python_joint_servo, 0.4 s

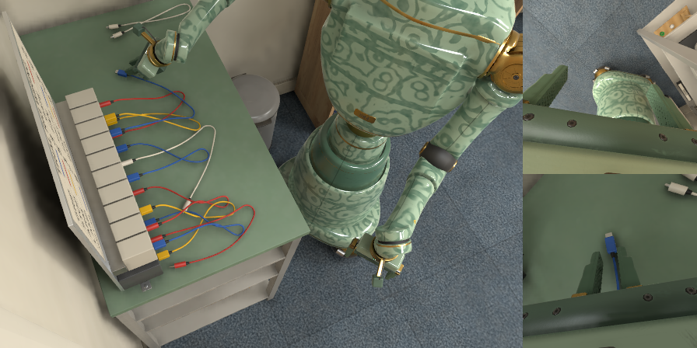R joints -25 49 20 105 34 -91 111, 298 -655 891, 17 -69 -71, -97 -23 -1, 22. L joints 17 -4 -3 90 42 -128 49, 431 198 789, 0 0 -100, 0 -100 0, 110. Torso joints 383. Base. Camera 934 40 2041, -42 -16 -89, -50 87 8
right.servo_j([-0.431, 0.858, 0.351, 1.839, 0.600, -1.593, 1.929])
right.gripper.move(0.022)
left.servo_j([0.296, -0.075, -0.059, 1.573, 0.739, -2.239, 0.861])
left.gripper.move(0.110)
torso.move(0.383)
base.move(0.000, 0.000, 0.000)

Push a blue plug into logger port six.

right.servo_j([-0.391, 0.879, 0.286, 1.708, 0.535, -1.449, 1.883])
